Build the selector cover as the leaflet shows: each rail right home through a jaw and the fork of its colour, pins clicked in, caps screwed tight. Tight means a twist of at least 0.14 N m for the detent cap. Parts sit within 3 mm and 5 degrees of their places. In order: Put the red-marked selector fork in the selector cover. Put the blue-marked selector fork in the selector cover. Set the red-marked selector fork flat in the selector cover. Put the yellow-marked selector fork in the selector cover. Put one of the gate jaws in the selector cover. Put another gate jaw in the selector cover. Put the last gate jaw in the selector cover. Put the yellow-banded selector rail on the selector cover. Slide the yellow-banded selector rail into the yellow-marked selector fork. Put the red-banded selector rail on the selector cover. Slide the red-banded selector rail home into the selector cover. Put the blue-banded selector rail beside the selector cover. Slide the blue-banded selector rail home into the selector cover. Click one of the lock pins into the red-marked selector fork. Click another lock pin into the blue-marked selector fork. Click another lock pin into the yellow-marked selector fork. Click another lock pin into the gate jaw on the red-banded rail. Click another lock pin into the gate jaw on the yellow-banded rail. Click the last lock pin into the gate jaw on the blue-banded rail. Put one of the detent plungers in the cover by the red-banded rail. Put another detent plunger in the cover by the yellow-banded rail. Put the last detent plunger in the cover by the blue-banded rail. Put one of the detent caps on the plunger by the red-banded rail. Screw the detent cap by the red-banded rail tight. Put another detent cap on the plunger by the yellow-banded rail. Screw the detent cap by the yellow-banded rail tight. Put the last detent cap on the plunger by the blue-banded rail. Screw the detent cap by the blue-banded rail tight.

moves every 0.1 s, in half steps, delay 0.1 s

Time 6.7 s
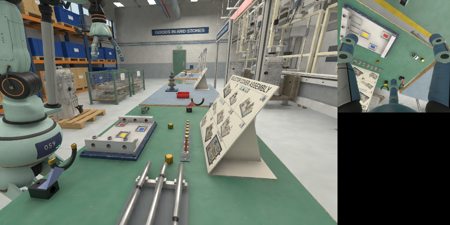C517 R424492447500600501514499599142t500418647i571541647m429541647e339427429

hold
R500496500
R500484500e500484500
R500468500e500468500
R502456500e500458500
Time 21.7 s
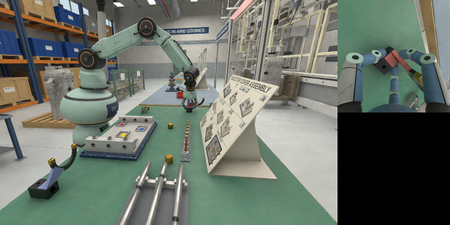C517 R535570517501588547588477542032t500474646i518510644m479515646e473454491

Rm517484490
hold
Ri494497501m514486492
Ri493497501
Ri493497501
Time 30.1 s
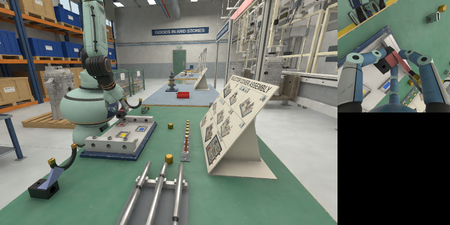C517 R440555442511584553590469530032t500474645i516510647m477515646e422423442

hold
hold
R500498498498500500500
R500500496494498502500
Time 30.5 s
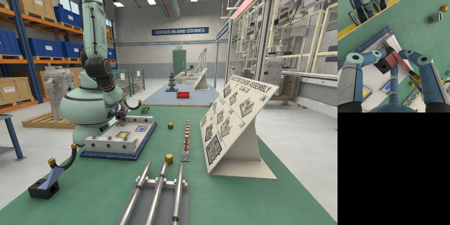C517 R440555441511584553590470530032t500474645i516510647m477515646e422424442

R500500496492498504500
R500504498494498502500
R500506498496498502500
R498508498
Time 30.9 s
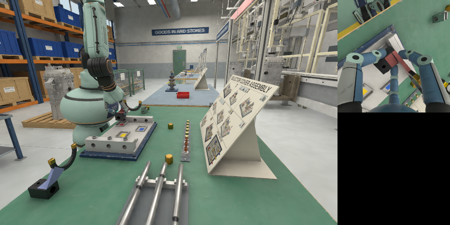C517 R440557441508587549590473533032t500474645i516510647m477515646e423423443

R500508498
R500508500
R500506500
R500508500
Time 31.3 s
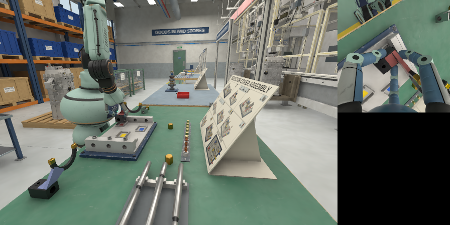C517 R440559441508587549591473533032t500474645i516510647m477515646e424425442

R500508500
R498508500
R498506500
R500506498
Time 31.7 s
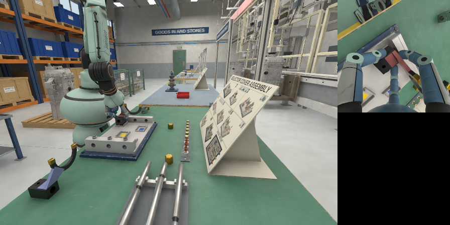C517 R440561441508587549591473533032t500474645i516510647m477515646e425426441

R500506498
R500506500
R498504500
R498502498
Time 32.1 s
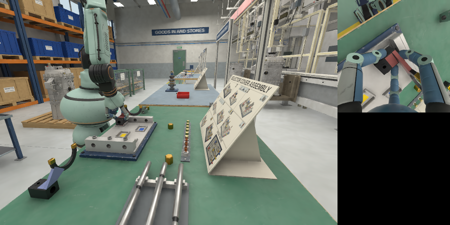C517 R440562441508587549591473533032t500475645i516511647m478516646e425427440

R498502494
R498502498496500500500
R498502502490500500500
R498502504488500500500
